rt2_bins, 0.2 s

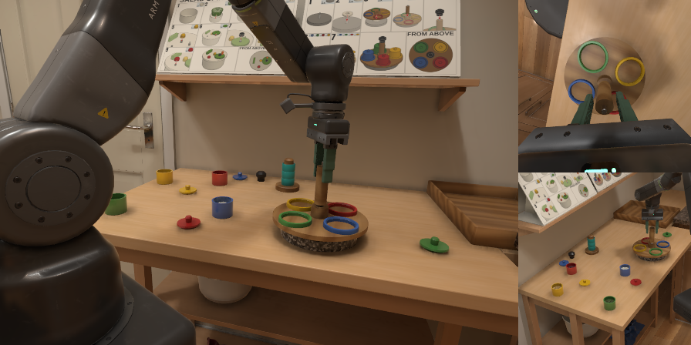R 551 -90 1002, 0 0 -100, 66 76 0, 39. Base. Camera -36 -376 1168, 76 60 -25, 62 -78 3

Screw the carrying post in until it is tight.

0 128 128 128 128 128 128 235 128 128 128
